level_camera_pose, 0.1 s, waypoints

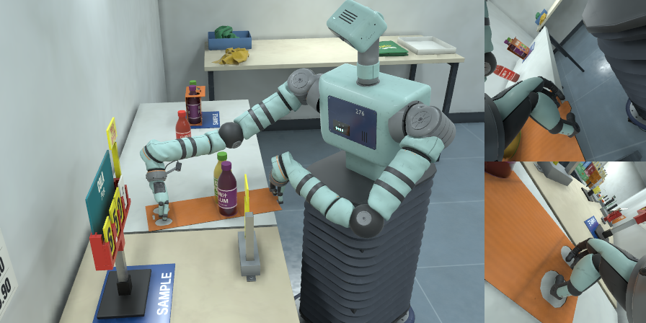R -262 825 1214, -7 100 -2, 26 0 -97, 19, tips 14 17 90, 14 61 91, 5 37 62. L 104 827 1311, 0 100 0, 26 0 -97, 19, tips 14 -18 91, 14 -61 91, 5 -37 62. Base. Camera 823, -1 46 89, 100 2 0
R434706554493600498526500403019t500500500i500500500m500500500 L526707578500600500526500403019t500500500i500500500m500500500 B500500500

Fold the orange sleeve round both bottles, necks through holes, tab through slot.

R435707554493600498525500403016t500501500i500495500m501500500 L526707578500600500528500404015t500499500i500504501 B500500501
